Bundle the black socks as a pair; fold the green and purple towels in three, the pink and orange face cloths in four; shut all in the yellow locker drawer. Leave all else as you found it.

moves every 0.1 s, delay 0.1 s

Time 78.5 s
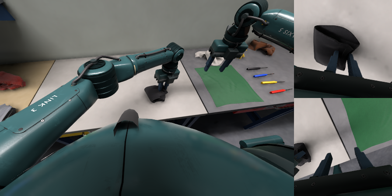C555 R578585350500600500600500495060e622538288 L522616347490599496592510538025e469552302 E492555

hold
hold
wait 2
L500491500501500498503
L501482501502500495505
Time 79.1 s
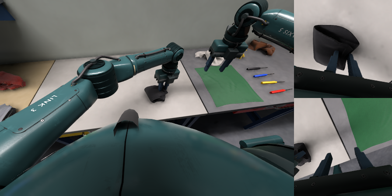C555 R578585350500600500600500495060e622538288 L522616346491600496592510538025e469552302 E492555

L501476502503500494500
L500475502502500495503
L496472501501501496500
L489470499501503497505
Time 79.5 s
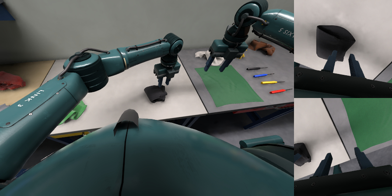C555 R578585350500600500600500495060e622538288 L522606347498600500592502538033e462549305 E492555

L475467498501504499500
L464467496500505500500
L458472496499505500500
L457479495499504500500
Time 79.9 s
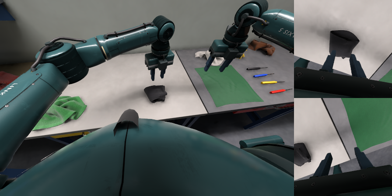C555 R578585350500600500600500495060e622538288 L511593346500600501595500532038e448544308 E492555

L457486496500503500500
L458489496500503500503e460494496
L458491496
L456491496500502501500
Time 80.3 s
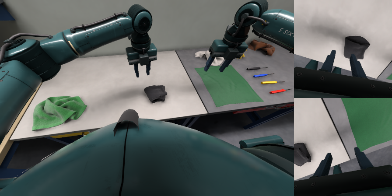C555 R578585350500600500600500495060e622538288 L493587344501600501596499528041e430542307 E492555

L454492496499503501500
L453493497
L452495497500502500500
L451496497500502500500
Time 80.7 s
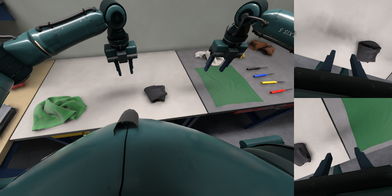C555 R578585350500600500600500495060e622538288 L474584343500600500597500525041e414541302 E492555

L449497496500502500500e462496479
L451498497500502501500
L468499498
L488500499
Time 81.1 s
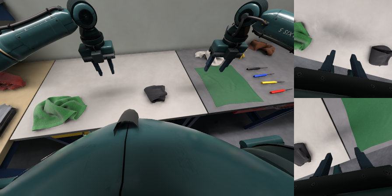C555 R578585350500600500600500495060e622538289 L454583341500600501598500522041e399540294 E492555

L499501500499500500500
hold
hold
hold
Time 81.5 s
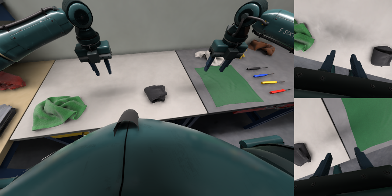C555 R578585350500600500600500495060e622538288 L453583341500600500598500522041e397540293 E492555

B500503500
B501507500
B502513500
L499500500 B503518500
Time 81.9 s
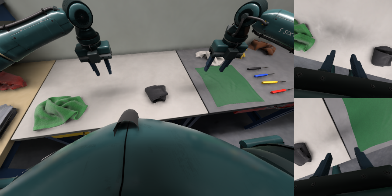C555 R578585350500600500600500495060e622538289 L453583341500600500598500522041e397540293 E492555

B503524500
B503528500
B504531500
B504534500
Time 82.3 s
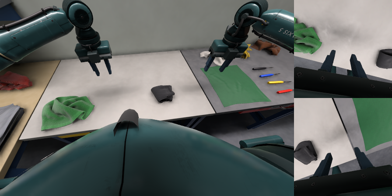C555 R578585350500600500600500495060e623538289 L453583341500600500598500522041e398540293 E492555

B505536500
B505538500
B505538500
B505538500
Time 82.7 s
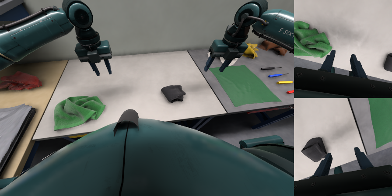C555 R578585350500600500600500495060e624538289 L453583341500600500598500522041e399540293 E492555

B505537500
B505536500
B504533500
B504530499
